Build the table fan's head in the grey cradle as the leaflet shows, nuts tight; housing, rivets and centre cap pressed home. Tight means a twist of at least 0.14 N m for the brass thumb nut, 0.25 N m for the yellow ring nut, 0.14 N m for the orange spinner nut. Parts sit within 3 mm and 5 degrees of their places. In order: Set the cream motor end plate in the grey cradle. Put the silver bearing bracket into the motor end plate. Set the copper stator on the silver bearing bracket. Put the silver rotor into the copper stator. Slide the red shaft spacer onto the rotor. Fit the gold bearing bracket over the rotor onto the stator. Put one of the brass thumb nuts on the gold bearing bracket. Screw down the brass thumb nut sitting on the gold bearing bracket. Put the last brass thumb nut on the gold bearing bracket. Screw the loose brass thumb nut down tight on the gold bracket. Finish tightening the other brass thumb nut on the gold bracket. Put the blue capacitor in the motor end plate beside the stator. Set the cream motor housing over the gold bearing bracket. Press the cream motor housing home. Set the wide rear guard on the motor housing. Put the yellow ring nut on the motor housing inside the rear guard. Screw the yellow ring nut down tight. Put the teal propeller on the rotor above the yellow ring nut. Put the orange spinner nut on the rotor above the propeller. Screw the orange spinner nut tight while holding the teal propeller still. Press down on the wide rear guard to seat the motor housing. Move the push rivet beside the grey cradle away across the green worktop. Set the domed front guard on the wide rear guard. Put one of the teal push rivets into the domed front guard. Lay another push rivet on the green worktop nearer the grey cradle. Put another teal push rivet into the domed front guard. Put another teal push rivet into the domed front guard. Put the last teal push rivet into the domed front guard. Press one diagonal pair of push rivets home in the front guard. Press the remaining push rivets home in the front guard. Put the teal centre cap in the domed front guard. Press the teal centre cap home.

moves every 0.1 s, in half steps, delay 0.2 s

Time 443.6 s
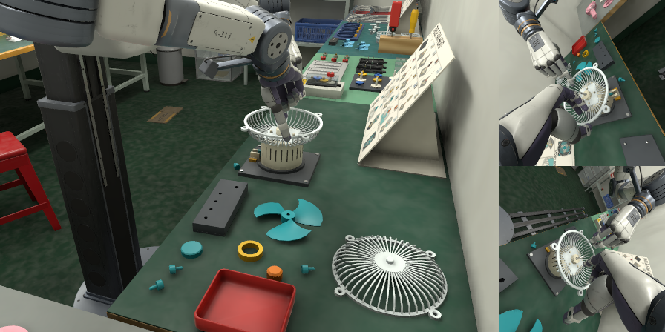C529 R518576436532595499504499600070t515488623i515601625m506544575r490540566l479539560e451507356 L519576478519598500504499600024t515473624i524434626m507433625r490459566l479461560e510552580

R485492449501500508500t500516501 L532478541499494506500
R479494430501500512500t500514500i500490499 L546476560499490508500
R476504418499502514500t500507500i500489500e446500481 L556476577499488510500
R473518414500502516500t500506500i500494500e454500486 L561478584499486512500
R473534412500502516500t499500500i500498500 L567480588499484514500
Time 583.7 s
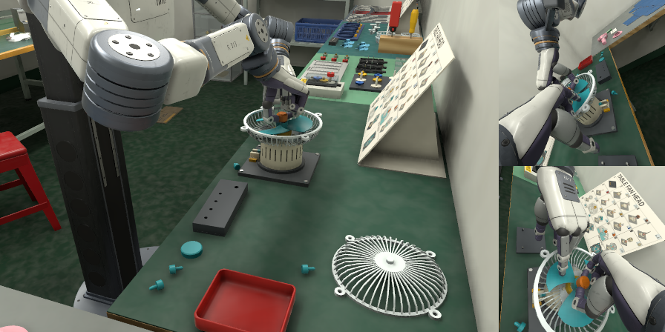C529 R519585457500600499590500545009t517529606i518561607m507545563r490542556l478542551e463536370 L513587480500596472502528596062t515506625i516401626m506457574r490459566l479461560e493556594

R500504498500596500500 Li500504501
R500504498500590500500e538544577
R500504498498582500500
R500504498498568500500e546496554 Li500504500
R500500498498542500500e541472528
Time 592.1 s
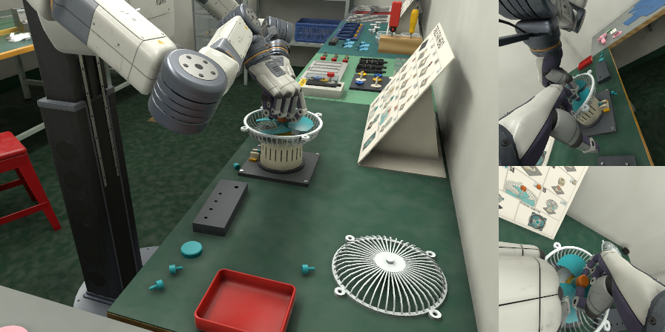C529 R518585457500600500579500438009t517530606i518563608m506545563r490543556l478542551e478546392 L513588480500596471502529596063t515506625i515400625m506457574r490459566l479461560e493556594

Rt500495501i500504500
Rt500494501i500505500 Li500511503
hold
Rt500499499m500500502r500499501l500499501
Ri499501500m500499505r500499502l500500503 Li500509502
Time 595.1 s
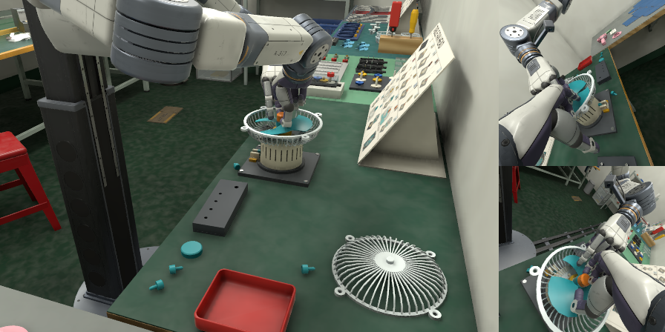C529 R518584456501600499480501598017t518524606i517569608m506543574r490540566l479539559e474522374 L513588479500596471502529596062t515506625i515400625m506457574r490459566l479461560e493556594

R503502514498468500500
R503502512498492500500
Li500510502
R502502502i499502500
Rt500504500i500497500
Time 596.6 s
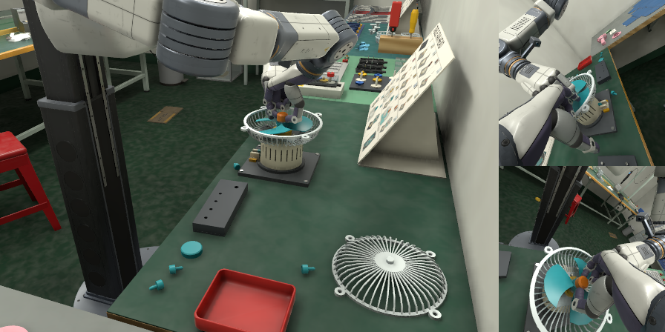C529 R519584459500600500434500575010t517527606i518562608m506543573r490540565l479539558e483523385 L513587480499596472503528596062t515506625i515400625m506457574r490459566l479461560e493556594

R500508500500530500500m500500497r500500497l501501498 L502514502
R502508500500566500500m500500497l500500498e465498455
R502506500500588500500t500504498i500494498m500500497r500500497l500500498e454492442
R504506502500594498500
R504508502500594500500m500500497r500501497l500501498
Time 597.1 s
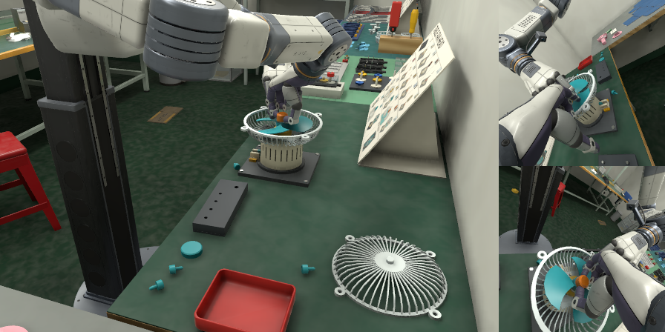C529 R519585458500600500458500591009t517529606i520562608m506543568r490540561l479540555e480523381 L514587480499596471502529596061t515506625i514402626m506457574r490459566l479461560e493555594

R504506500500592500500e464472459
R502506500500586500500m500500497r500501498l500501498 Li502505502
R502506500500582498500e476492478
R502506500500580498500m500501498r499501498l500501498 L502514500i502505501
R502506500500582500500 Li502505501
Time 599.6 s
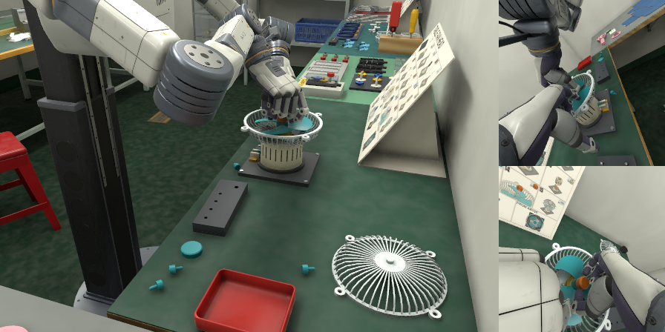C529 R519585457501600499578499438020t517522607i517570607m506544568r490541559l478540553e480543392 L513588480499596472503528596063t515506625i516398625m506457574r490459566l479461560e493556594

Ri500499500m500500503r500499505l501500504 Li499510502
Rt500501500m500500502l500500502 Li499511502
hold
Li499511502
R502502500500482502500 Li499511502
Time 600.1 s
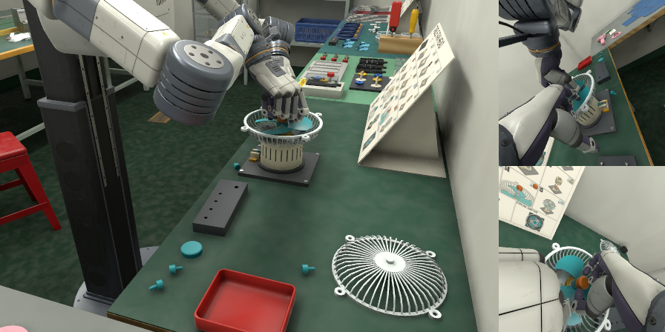C529 R519585457501600499578499438017t517524607i517569607m506543574r490540566l479539559e480543392 L513588480499596471503529596063t515506625i515399625m506457574r490459566l479461560e493556594

R504500500500444502500 L504514502
R504500498500412500500e468448423 Li499512502
R502500496500398500500
R500500498500394502500
R500500500500392502500e451442428
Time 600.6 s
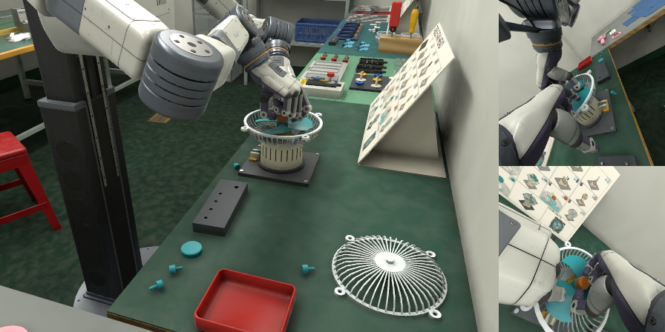C529 R519585457500600499597499475017t517524607i517569607m506543574r490540566l478539559e477537384 L513588480499596471503529596062t515506625i515400625m506457574r490459566l479461560e493556594

R502500500500394502500
R502502498502396502500 Li500511502
R502502498502404502500e493418475
R502500498502416500500
R504500498502426500500
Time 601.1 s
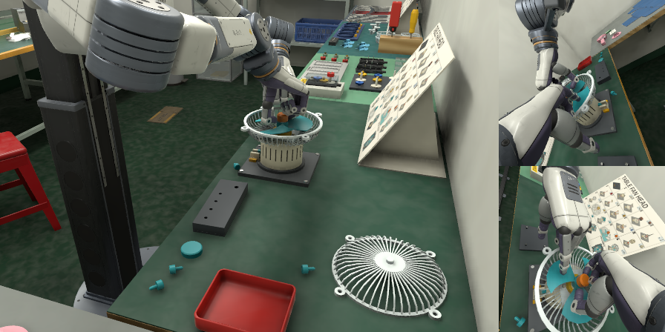C529 R518585457500600498578502562017t517524607i517569607m506543574r490540566l478539559e467523368 L513588480499596471503529596062t515506625i514400625m506457574r490459566l479461560e493556594

R504500500502432502500
R506500497502432502500e511506509 Li500512503
R504502500502430502500e512542515
R502502500500426502500e514560521
R500502500500414502500 Li501510502
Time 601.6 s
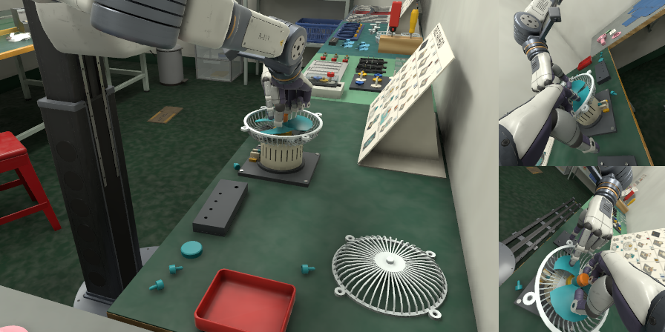C529 R519584456501600499525501597017t517524607i517569607m506543574r490540566l478539559e471511369 L513588480499596472503528596062t515506625i515400626m506457574r490459566l479461560e493556594

R500502500500400500500 L502514502i501508502
R502502500500396500500 Li501508501
R502502504500406502500e555508567 Li500510501
R503500508498444502500 Li500507501
R501502512498478500500 Li500505500
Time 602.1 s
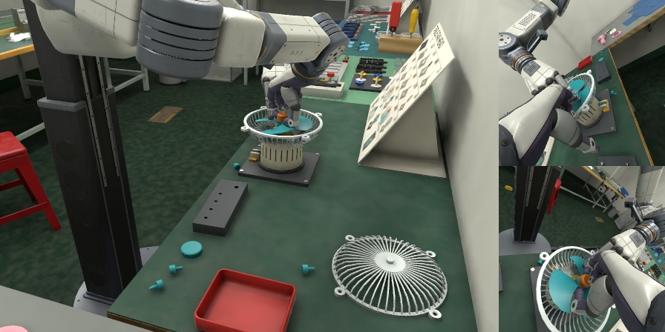C529 R519585457501600500448500585017t517524607i517569607m506543574r490540566l478539559e479522378 L513588479499596472502528596061t515506625i515402626m506457574r490459566l479461560e494556594

R501502508 Li500503500
Li500501499
L502514504i501498499
Rt500504500i500495500 Li501496498
Li500495497
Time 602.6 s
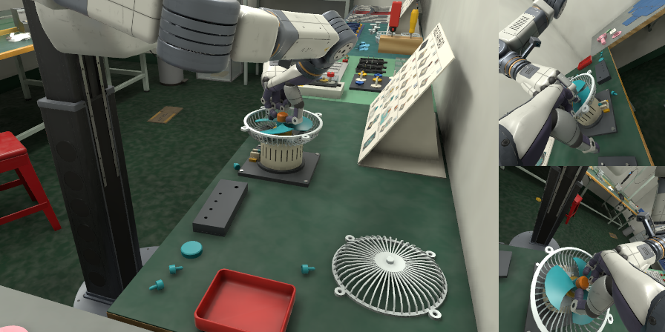C529 R518585458500600500434501575017t517524607i517569607m506543574r490540566l478539559e484522385 L513588479499596472502528596061t515506625i515403626m506457574r490459566l479461560e494556594

Li500494497
Rt500498499i501495500
Rt500499499i500501500 Li500500499
Rt500501499i500499500m500500499
Rt500505499i500498499m500500497r500500497l501500498 L502510496i499503501
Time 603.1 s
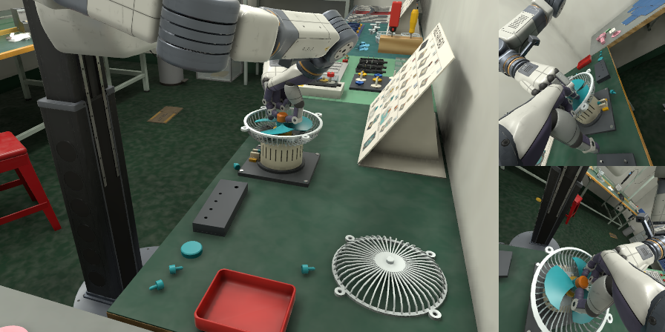C529 R518584458500600500434500575012t517526607i518562607m506543574r490540566l478539559e484522385 L513588480499596472502528596065t515506625i515395623m506457574r490459566l479461560e493556594

Rt500505498i500497498 L502512496i499505501
Rt500506498i500495498m500500497r500500497l501500497 Li499506502
R502508502m500500497r500500497
R502510502500512500500m500500497r500500497l501500498 Li500506502
R502510502500546500500m500500497r500500497l500500498 Li500507502
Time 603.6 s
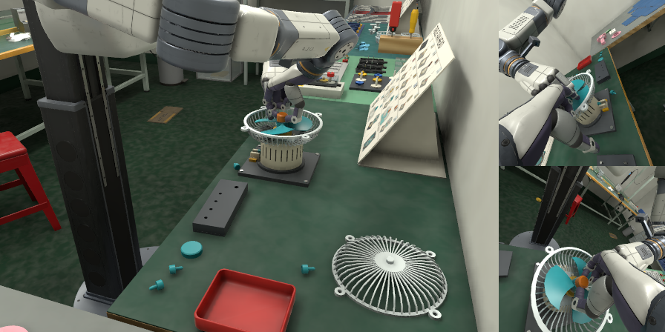C529 R519584458500600500434500575010t517528606i518562607m507544571r490540563l479539557e484522385 L513588480499596472503528596064t515506625i515397624m506457574r490459566l479461560e493556594

R502508500500578500500e461496450 Li500507502
R504510500500592500500t501504498m500500497r500501497l500500498e454490444 Li500507502
R504510502498596500500e457478448 Li500508502
R502508500498592500500i501494498m500500497r500501498l500501498 Li500508502
R502506500500588498500 Li500508502
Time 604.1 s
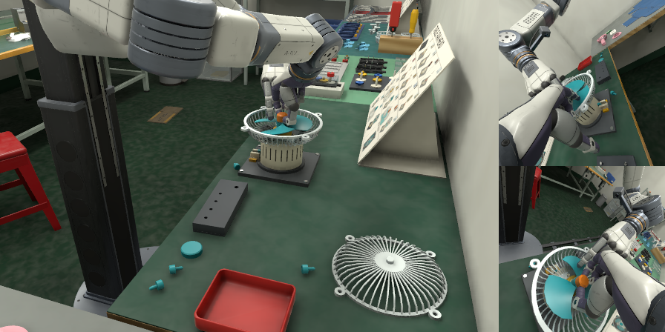C529 R519585458500600500479500598008t517529606i518562607m507544566r490540559l479540554e477521376 L513588480499596471502529596063t515506625i515398625m506457574r490459566l479461560e493556595

R500506500500582498500m500501498r499501498 Li500509502
R500506500502578500500e478494480 L504514500
R500506500502578500500i501495498m500501499l500501499 Li500509502
R500506500502580500500
R500506500500584498500r500502499l500501499 Li500509502
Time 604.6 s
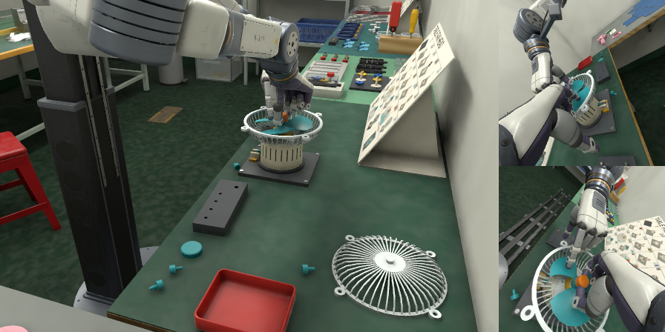C529 R519585457500600499550501587009t517530606i518562607m507545563r490542557l478541552e470515368 L513588480499596471502529596063t515506625i515400625m506457574r490459566l479461560e493556594

R502506500500588498500 L504514502
R502506500502594498500
R502504500502596498500 Li501509502
R502504500500596500500e538554557
R502506500500596500500
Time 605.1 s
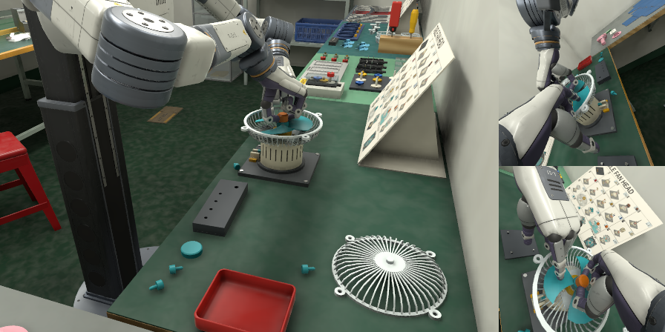C529 R519585457500600500596500529009t517530606i518563607m507545563r490543556l478542551e468528370 L513588480499596472502528596062t515506625i514400625m506457574r490459566l479461560e493556594

R502506500500596500500e546548576 Li501510502
R502506498500596500500
R502504498498584500500e540532574
R502502500498552500500e531504545
R504498498t500501499i500496499
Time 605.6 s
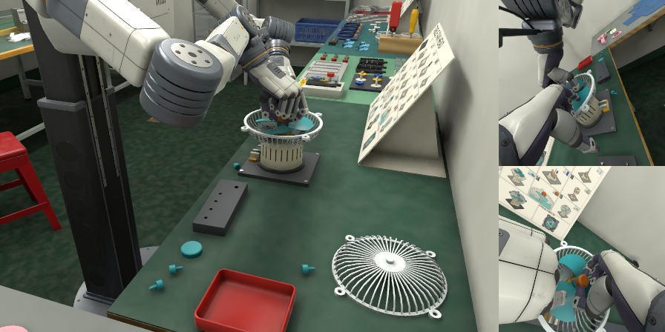C529 R518585457501600501586500450009t517530606i518563607m507545563r490543556l478542551e477541386 L513588480499596472502528596063t515506625i514400625m506457574r490459566l479461560e493556594

Rt500501500i500499500 Li501511503
R504500498t500499500i500501500
Rt500497500i500504500
Rt500495499i500506499m500500501r500499501l500500501 Li501510502
Rt500495499i499506500m500499505r500498504l501498504 Li501508502
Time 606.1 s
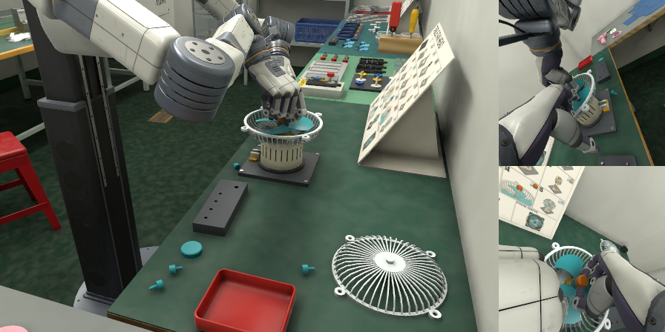C529 R518585457501600500578499437010t517529607i518564608m507545563r490543556l478542551e481541392 L513588480499596472502528596062t515506625i515401626m506457574r490459566l479461560e493556594

Rt500495500m500498507l500499503 Li501507501
Rt500498500m500499508r500498506l501498505 Li501505501
Rt500501500m500500506r500500504l500500503 Li501505500
Rr500500504l500500503 Li501504500
Rm500500502r500501503l500500502 Li500501499
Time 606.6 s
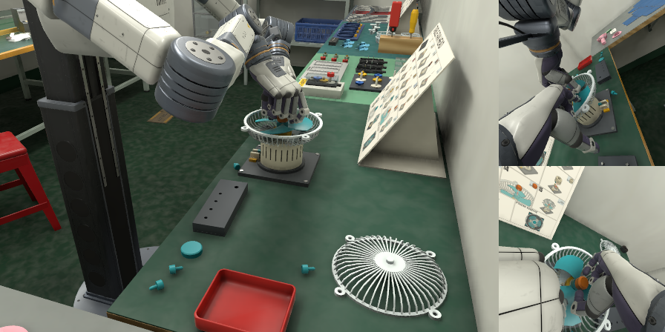C529 R519585456501600500578499437019t517522606i517570608m507543571r490541561l478540555e481541392 L513588479499596472502528596061t515506625i515403626m506457574r490459566l479461560e494556594

Rr500500502 Li500499499
Rr500500502l501500501 Li500497498
Rl501500501 Li500496498
R502502500500470500500r500499501e493478475 Li500495497
R502500500500430500500r500499501 L502512500i500494497
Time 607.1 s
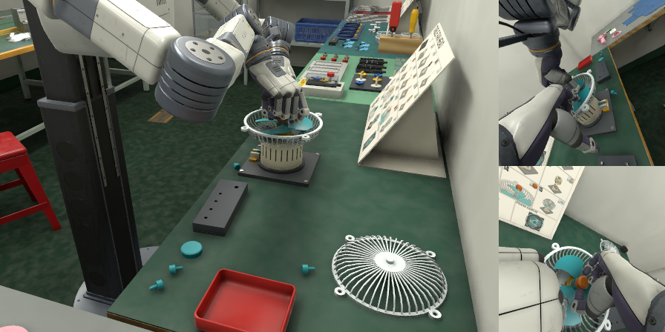C529 R519585456501600500578499437017t517524606i517570608m507543574r490541565l478540558e481541392 L513588480499596472502528596062t515506625i515400626m506457574r490459566l479461560e493556594

R502500496500404502500l500499501 Li499494497
R500500496500396502500e454442416 Li499494497
R500500498500394500500 L502512498i499494497
R502500498500394500500 Li499494496
R502500498500394500500e460438446 Li498494496
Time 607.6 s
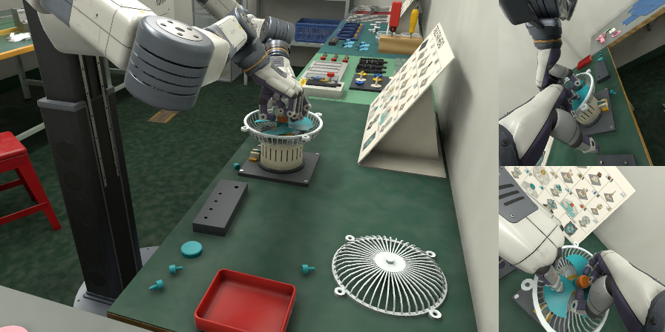C529 R519585456500600499600500499017t517524606i517570608m507543574r490540566l479539560e475532378 L513588480499596473502527596065t515506625i516396624m506457574r490459566l479461560e493556594

R500502498502396502500e483422468 L504512498i498495496
R502500498502406502500 Li498495496
R504500498502422502500m499501501e512424499 Li498495496
R506500497502432502500 L506512497i497495496
R506500495502436502500 Li497495496
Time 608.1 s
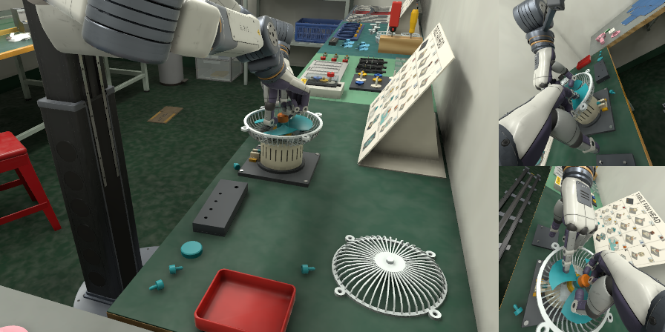C529 R518585457500600498565501576017t517524606i517570608m507543574r490540566l479539560e468515367 L513589480499596473503528596066t515506625i516393623m506457574r490459566l479461560e493556594

R504502498502436500500m500500501e505528506 L504512498i497496497
R504502500502434500500e501572508 Li497496497
R502502498500428502500e506580516 Li497497497
R502502498500414502500 L506512495i498497497
R502502498500402502500 Li498497497
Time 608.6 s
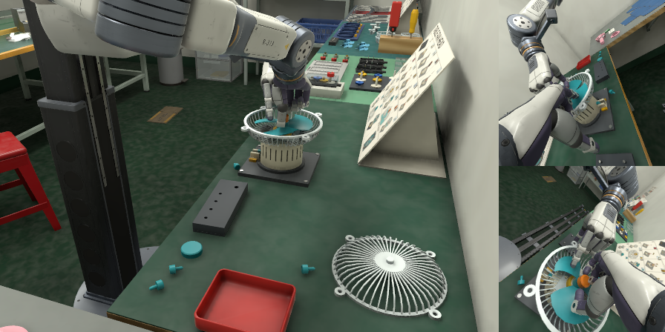C529 R519585457501600499513501599018t517524606i517570608m506544574r490540566l479539560e471514369 L513589480499596472503528596067t515506625i515392622m506457574r490459566l479461560e493556594

R504502500500396502500 Li498497497
R504502502500406500500e557504567 Li498498497
R503502508500442500500 L506512497i498498498
R501502512 Li497498498
Li497498498
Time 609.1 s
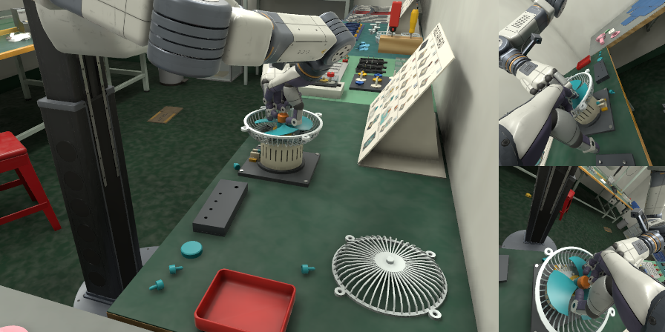C529 R519585457501600500437500578017t517524606i517570608m506544575r490540566l479539560e481523382 L513589480499596472503528596067t515506625i515392623m506457574r490459566l479461560e493556594

R502502504498500500500 Li497498497
Rt501502500i500499501 Li498497497
Rt501505500i500496501 Li498497497
Rt501500500i500496501 Li498497497
Rt500499500i500495500 Li498497497
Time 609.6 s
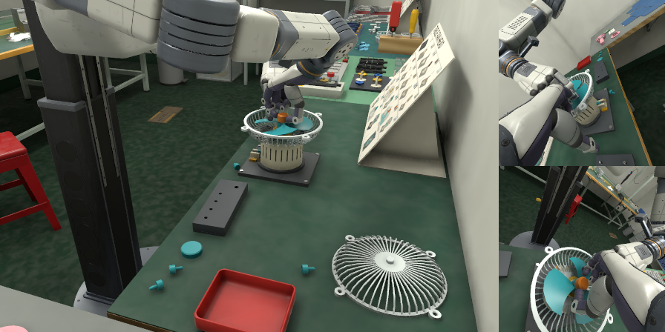C529 R518584458500600500434500575016t517525606i518567607m506544575r490540566l479539560e484522385 L513589480499596472503528596066t515506625i514393623m506457574r490459566l479461560e493556594

Ri501495500 Li498497497
Ri501495500 Li498497497
Ri501495500 Li498498497
Ri500495500 Li498498498
Ri500499500 Li498498498
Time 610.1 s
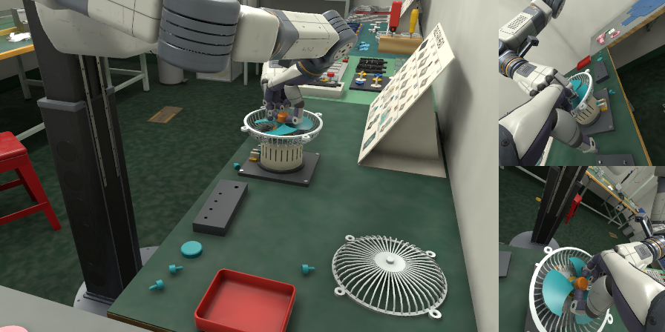C529 R518585459500600499434501575013t517524607i519560608m506544575r490540566l479539560e484522385 L513589480499596472503528596066t515506625i515392622m506457574r490459566l479461560e493556594

Rt500503499i500498498m500500499r500500499l500500499 Li498498498
Rt500506498i501496497m500500497r500500497l501500497 Li498498498
Rt500507498i501495497 Li498498498
R502502498t500505498m500500497r500500497l501501497 Li498498498
R502504498m500500497r500500497l501501497 Li498498498
R502508500t499503498m500500497r500500497 Li497498498
R502510500500526500500m500500497r500500497l500500498 Li497498498
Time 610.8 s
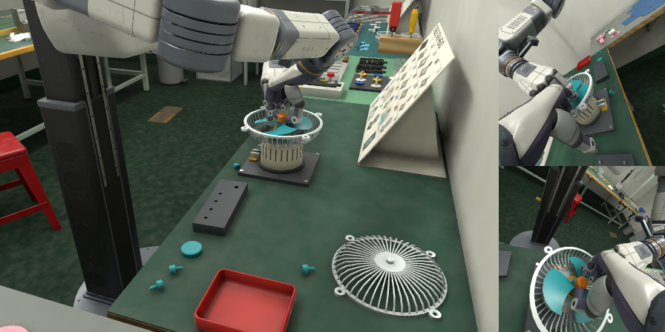C529 R519584459500600499434501575010t518527607i518560608m506544572r490540563l479539557e484522385 L513589480499596472503528596066t515506625i515392623m506457574r490459566l479461560e493556594

R502508498500562500500m500500497r500500497l500500498 Li497498498
R502506498502586500500e452496440 Li497498498
R502506498502594500500m500500497r500501497l500501498 Li498498498
R502506498502592500500 Li498498498
R502506498502588500500m500500497e462474458 Li498498497
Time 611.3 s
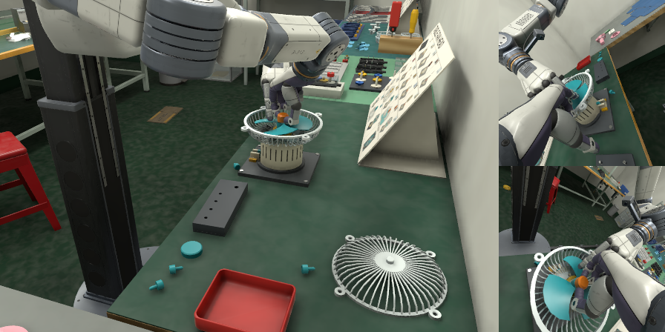C529 R519585458501600499464501593010t517527607i519560608m506544567r490540559l479540553e478522378 L513589480499596472503528596066t515506625i515392623m506457574r490459566l479461560e493556594

R502508498502582498500 Li498497497
R500508498502578498500m500501498r499501499l500501499e478482478 Li497497497
R500508498502576500500e478508484 Li497498497
R500506498502578500500e481528490 Li497498497
R500506498502580500500r500502499 Li498498498
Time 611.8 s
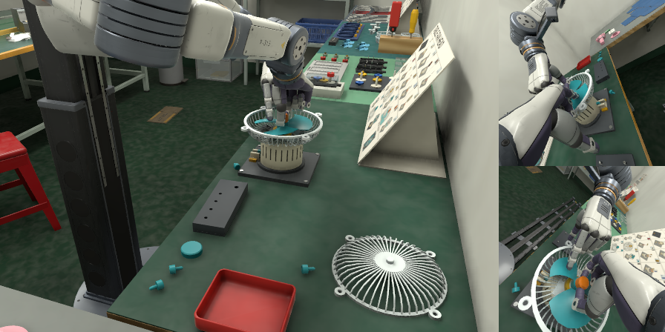C529 R520585458501600498537501593009t517527606i519559608m506544563r490541557l479541552e470516369 L513589480499596472503528596066t515506625i515392623m506457574r490459566l479461560e493556594

R500506498502586498500 Li498498498
R500506498502592498500 Li498498497
R500506498500594498500 Li498497497
R500506498500596500500e533556551 Li497497497
R500506500500594500500 Li497497497
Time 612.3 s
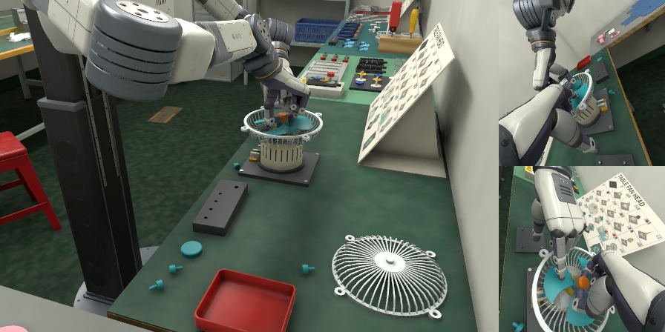C529 R519585457500600500589500546010t516528606i519560608m506545563r490543556l478542551e467527369 L513589480499596472503528596066t515506625i515393623m506457574r490459566l479461560e493556594

R500506500500594500500 Li497498497
R498506500500596500500e542552580 Li498498498
R498506500500596500500e542542584 Li498498498
R498504500498572500500e537520565 Li498498498
R498500502498536500500t502501500e525498534 Li498498498
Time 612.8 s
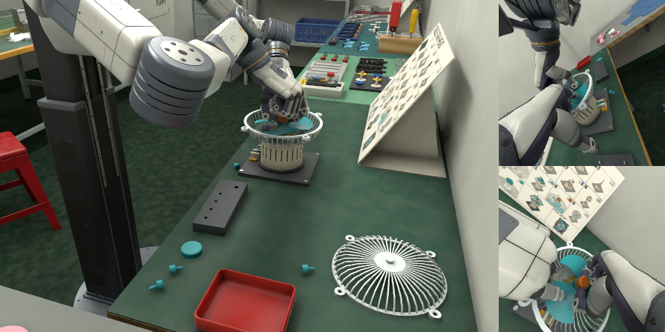C529 R519585456500600501594500465010t516528606i518560608m506545563r490543556l478542551e475540384 L513589480499596472503528596066t515506625i514392623m506457574r490459566l479461560e493556594

R500500500t501501499i500497499 Li498497497
Rt500500499i500500499 Li498497497
Rt499497500i500502499 Li498497497
Rt499495500i500503499 Li498498498
Rt499493502i499508500m500499503r500498502l500499502 Li498498498
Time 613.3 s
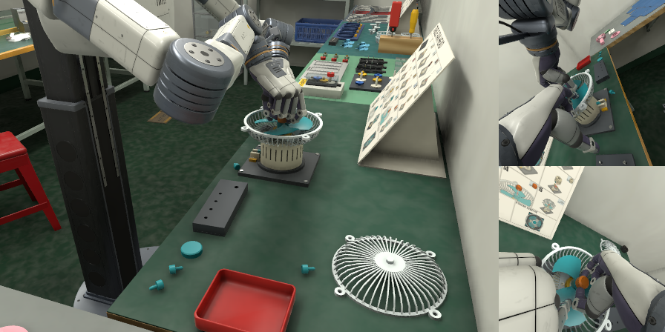C529 R519585456501600500578499437010t516528606i518561608m506545563r490543556l478542551e480542391 L513589480499596472503528596066t515506625i515392623m506457574r490459566l479461560e493556594

Rt501498500i499508499m500499507r500499504l500499503 Li498498498
Rt501501500i499506500m500498508r500497505l501497504 Li498498498
Ri499501500m500499507r500499506l501499505 Li498498498
Ri500499500m500500505 Li498498498
Rr500500504l500500503 Li498499498
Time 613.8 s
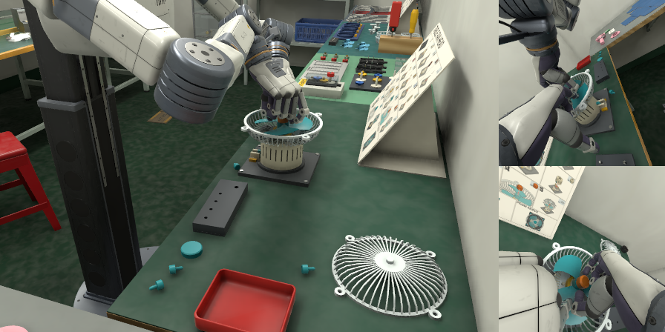C529 R519585457501600500578499437019t516523607i517571607m506543569r490541559l478540554e480542392 L513589480499596472503528596066t515506625i515392623m506457574r490459566l479461560e493556594

Li498499498
Rr500500502l500500502 Li498499498
Li498499498
Rr500500501 Li498499498
Li498499498
Li498499498
Li498499498
Li498499498
Li498499498
Li498499498
Li497499498
Li497499498
Li498499498
Li498499498
Li498499498
Li498499498
Li498499498
Li498499498
L506510497i498499498
L506508497i498499498
L506506497i498499498
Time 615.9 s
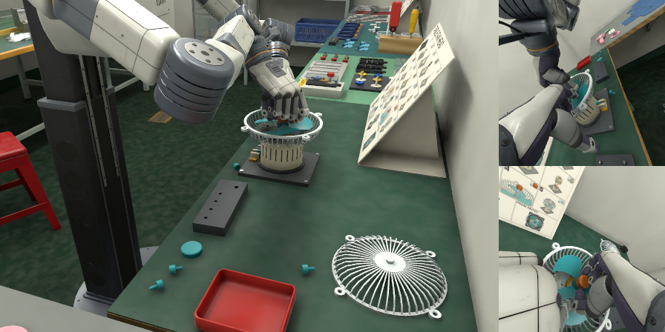C529 R519585457501600500578499437017t516524607i517570607m506543574r490540566l478540559e480542392 L513589480499596472503528596066t515506625i515392623m506457574r490459566l479461560e493556594

L506504497i498499498
L506502497i498498498
R502500500 L506498499i498498498
L504496500i498497497
L502494500i499497497
